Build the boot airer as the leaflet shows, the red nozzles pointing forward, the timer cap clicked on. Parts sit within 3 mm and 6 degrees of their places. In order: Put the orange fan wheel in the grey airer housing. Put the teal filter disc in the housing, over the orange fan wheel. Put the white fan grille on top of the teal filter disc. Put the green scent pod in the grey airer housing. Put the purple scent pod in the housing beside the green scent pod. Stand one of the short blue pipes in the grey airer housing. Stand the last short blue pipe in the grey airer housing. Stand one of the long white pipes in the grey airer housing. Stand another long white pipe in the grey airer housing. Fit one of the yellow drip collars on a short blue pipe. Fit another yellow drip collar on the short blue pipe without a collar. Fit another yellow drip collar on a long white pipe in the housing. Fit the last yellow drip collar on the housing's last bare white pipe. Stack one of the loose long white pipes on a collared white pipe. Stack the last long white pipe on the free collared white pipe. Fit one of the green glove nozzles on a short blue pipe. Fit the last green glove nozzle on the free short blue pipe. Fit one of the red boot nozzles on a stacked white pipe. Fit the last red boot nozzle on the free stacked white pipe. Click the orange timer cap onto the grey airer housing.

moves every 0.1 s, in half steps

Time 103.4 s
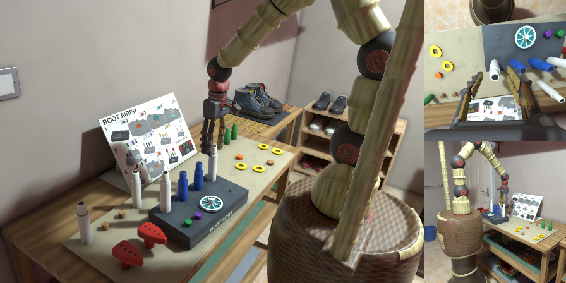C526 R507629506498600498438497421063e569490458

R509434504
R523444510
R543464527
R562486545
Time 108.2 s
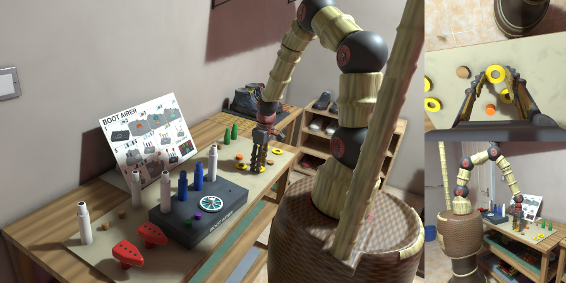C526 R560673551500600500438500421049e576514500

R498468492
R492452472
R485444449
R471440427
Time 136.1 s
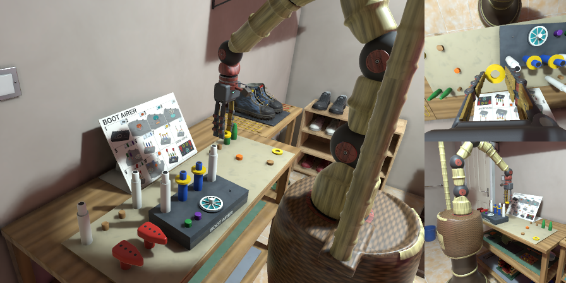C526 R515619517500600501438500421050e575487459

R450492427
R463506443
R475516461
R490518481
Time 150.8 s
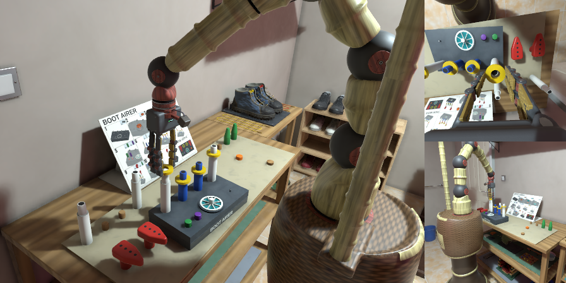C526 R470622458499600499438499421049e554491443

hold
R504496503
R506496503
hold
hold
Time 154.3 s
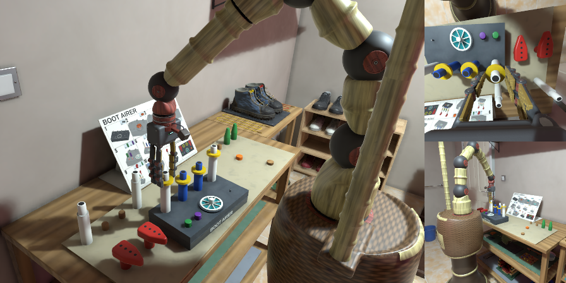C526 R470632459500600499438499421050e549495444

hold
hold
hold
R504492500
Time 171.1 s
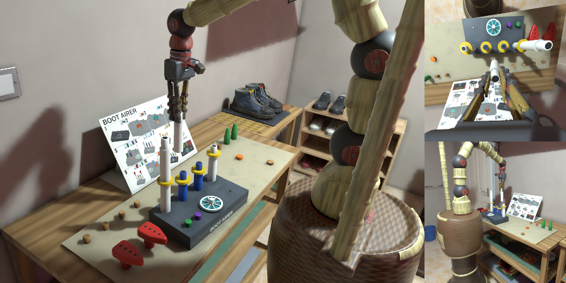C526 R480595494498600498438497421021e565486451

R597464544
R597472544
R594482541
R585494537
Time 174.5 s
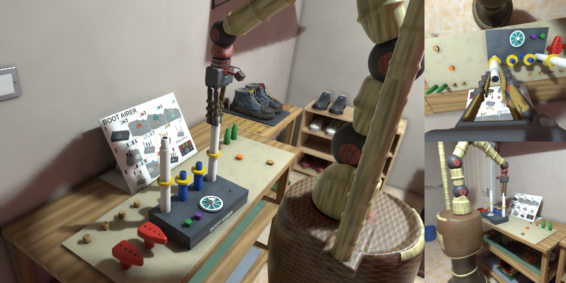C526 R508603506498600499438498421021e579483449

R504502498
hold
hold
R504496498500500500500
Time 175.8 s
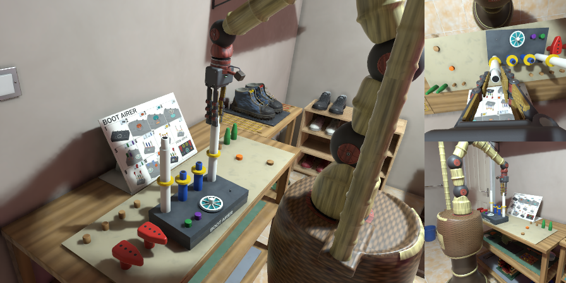C526 R508603506498600499438498421032e580483449

hold
hold
hold
R503488501498500501500
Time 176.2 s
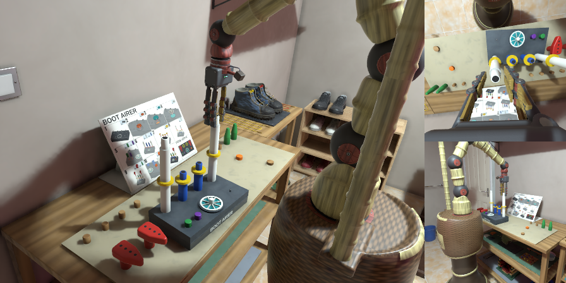C526 R508603506498600499438498421045e580483449

R503476501
R504458500
R504442500
R506440511
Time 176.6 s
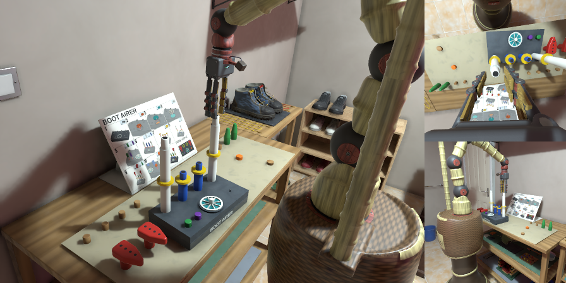C526 R508593506498600499438498421045e583481447

R509452525
R513474552
R520492577
R526506597
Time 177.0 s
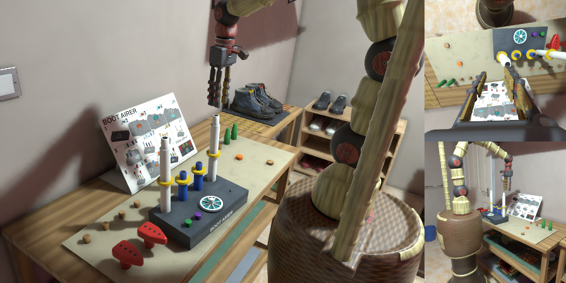C526 R510589516498600498438497421045e582481450

R531518606
R532528605
R532534605502500499500
R530538604
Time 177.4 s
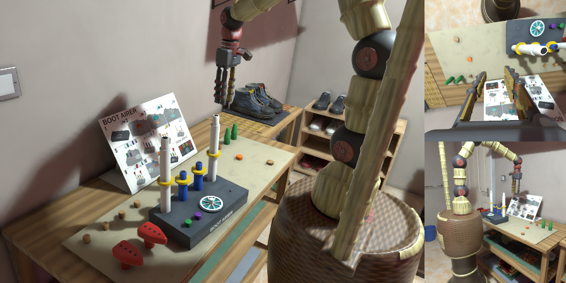C526 R517595541498600498438497421045e576485463

R529542602
R528546601
R527548599
R527550599
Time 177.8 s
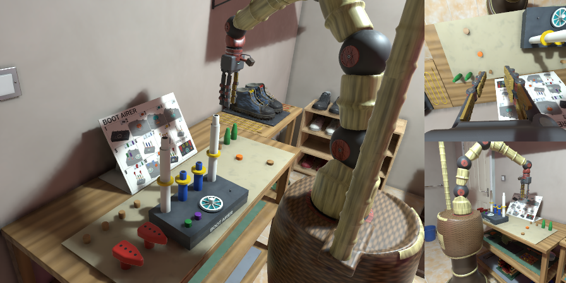C526 R522605563498600498438497421045e572492479

R526550597
R526552597
R525554595
R526556593504500498500
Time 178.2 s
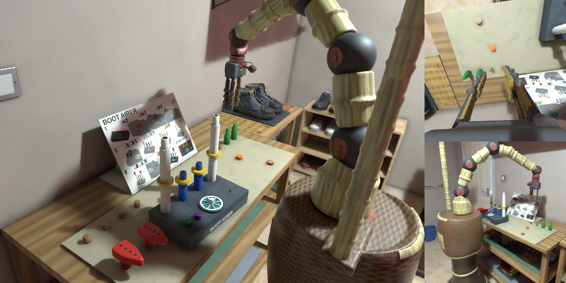C526 R528617584499600498438497421045e569503496

R526556593
R523558592
R523560592
R525562591
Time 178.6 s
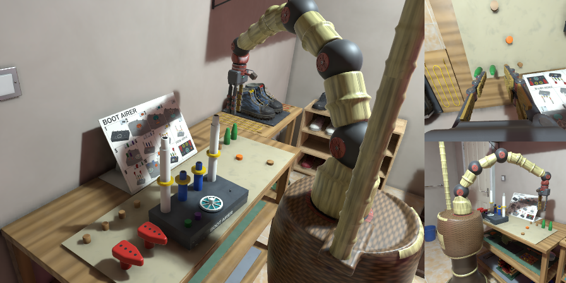C526 R533630604499600498438498421045e568518513

R524562589
R521562579
R516558570
R513550552
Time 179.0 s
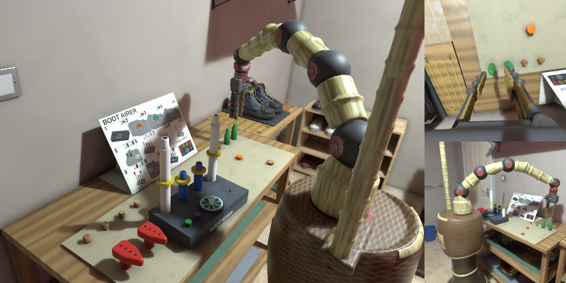C526 R537643621499600498438498421045e568535526

R509540534
R504526516
R500512504
R499504498
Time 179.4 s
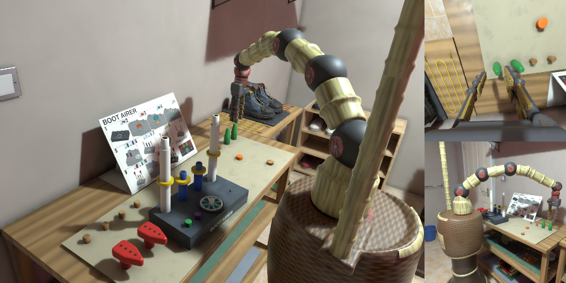C526 R538648624499600499438498421045e568543530

hold
hold
hold
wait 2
R499494494
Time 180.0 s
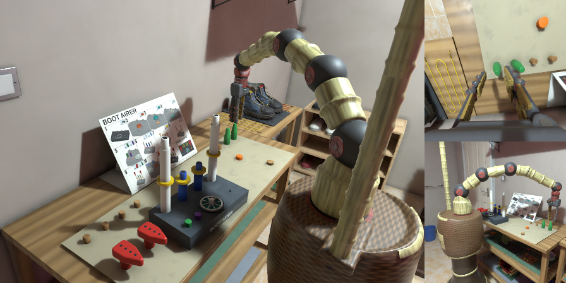C526 R538649624499600499438499421045e568543530

R498494492
hold
hold
hold
R494502497
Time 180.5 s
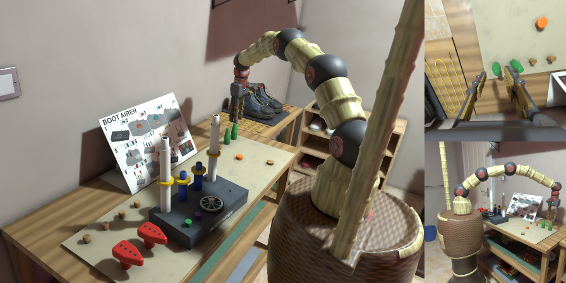C526 R537648624499600499438499421045e568542530

R488512495
R488532495
R495548496
R500560496
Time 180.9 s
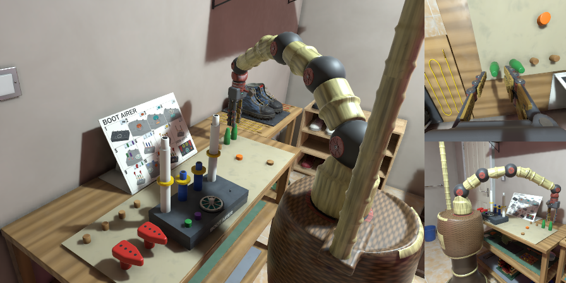C526 R535655624499600499438499421045e567547531

R501562497
R501552497
R502538495
R502520495
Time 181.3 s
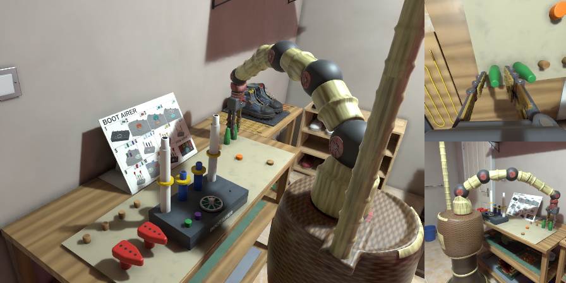C526 R535666624499600499438499421045e566553533

R500508496
R501500497
hold
hold
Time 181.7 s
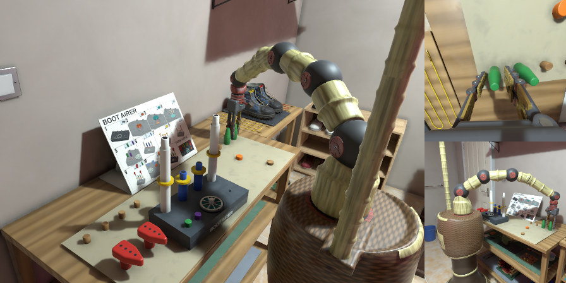C526 R535669624499600499438499421045e566554534

hold
R501496497500500500472
hold
hold
hold
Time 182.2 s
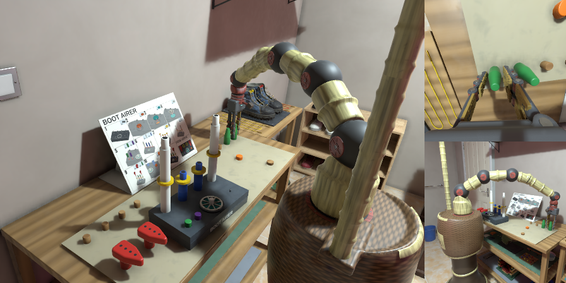C526 R535669624499600499438499421037e566554534

hold
hold
hold
hold
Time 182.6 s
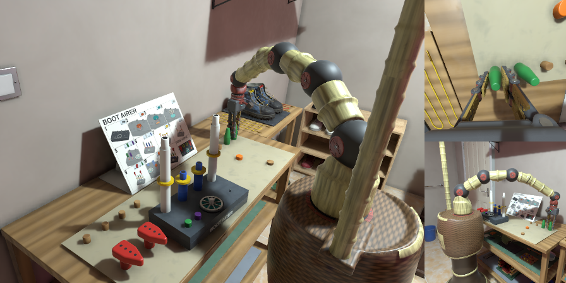C526 R536669624499600499438499421030e566554534

R501488497
R501474497
R501452497
R502432495
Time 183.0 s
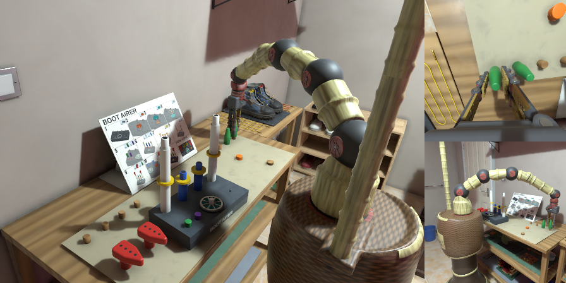C526 R536663624499600499438499421030e566552533

R499412485
R493400470
R484400448
R472410429
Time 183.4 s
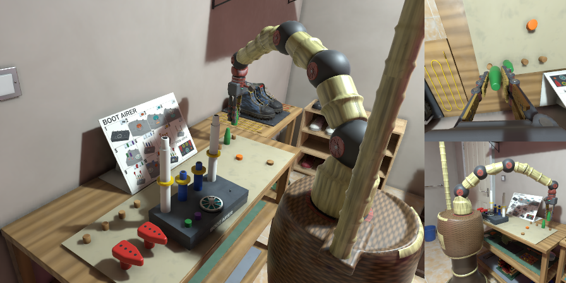C526 R534646618499600500438499421030e567536526

R459426418
R450440409
R445452407
R441458404
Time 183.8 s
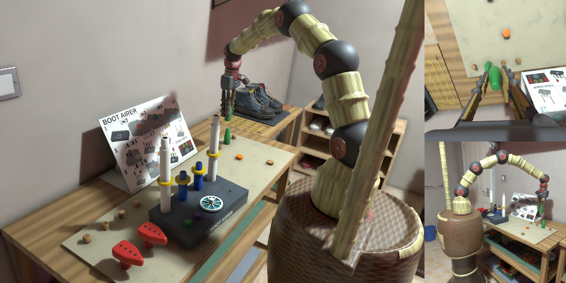C526 R523632598499600500438499421030e564520513

R438464404
R437466402
R437470402
R437470402
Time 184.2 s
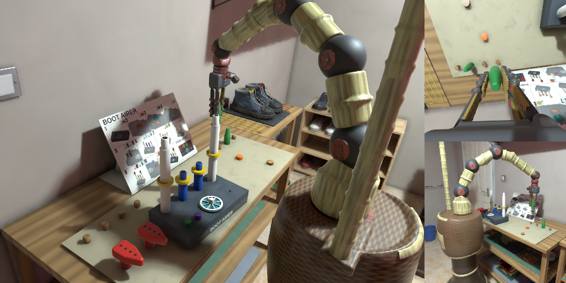C526 R510626578499600500438499421030e560510500

R439472401
R441472400
R443472399
R446472397
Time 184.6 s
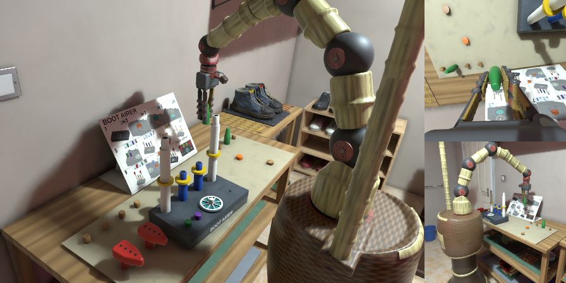C526 R497621558499600500438499421030e557503487

R452470394
R455470393
R461468392
R468468391
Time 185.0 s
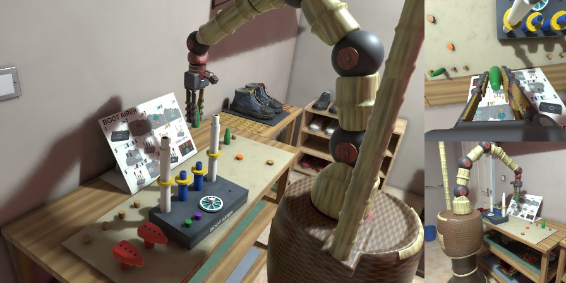C526 R488615535499600500438499421030e556497474

R478468389
R487468389
R500472387
R513478387
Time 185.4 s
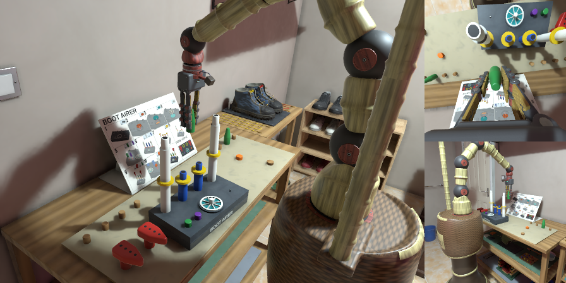C526 R486610512499600500438499421030e561490461

R525490392
R536508405
R540532425
R536554447
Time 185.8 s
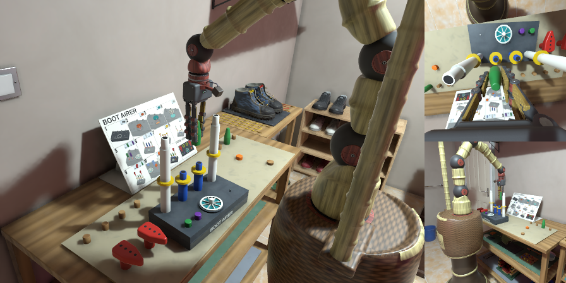C526 R492614493499600499438499421030e568486451

R525562471
R515558485
R509542495
R507524496
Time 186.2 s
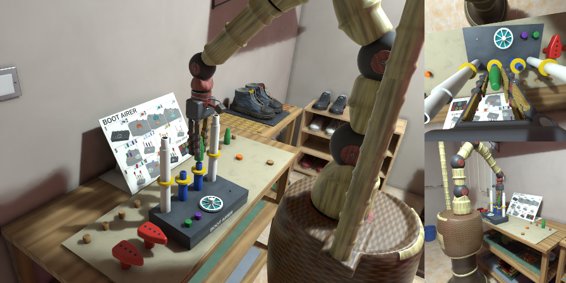C526 R495625490499600498438498421030e566489452

R504508500
hold
R503496501
hold
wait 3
